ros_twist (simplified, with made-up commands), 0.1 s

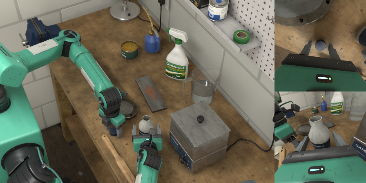R 572 -25 78, 36 90 -24, 93 -38 0, 86. L 462 67 13, 1 0 -100, 38 -93 0, 60. Camera 60 -1088 1528, 28 63 -72, 91 -42 -1

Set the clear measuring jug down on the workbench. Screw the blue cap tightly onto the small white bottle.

right_twist: {linear: {x: 0.000, y: 0.000, z: 0.000}, angular: {x: 0.00, y: 0.00, z: 0.00}}
right_gripper: {position: 0.079}
left_twist: {linear: {x: 0.000, y: 0.000, z: 0.000}, angular: {x: 0.00, y: 0.00, z: 0.00}}
left_gripper: {position: 0.053}
